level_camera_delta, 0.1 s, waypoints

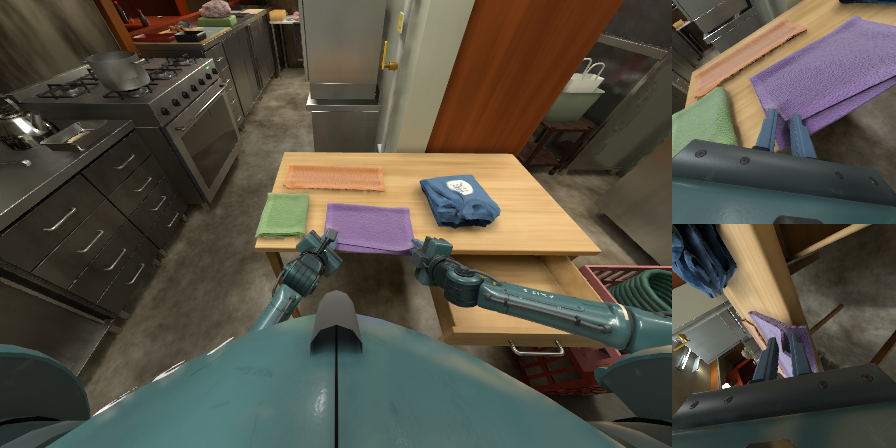R 225 522 373, -11 52 84, -18 82 -53, 17. L -16 517 397, 27 45 85, 69 52 -50, 19. Base. Head 0 49. Camera 1349, 0 75 66, 100 0 0

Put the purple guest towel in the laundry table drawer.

R500499501500500500503 L499499501500499499503 B500500500 E504499
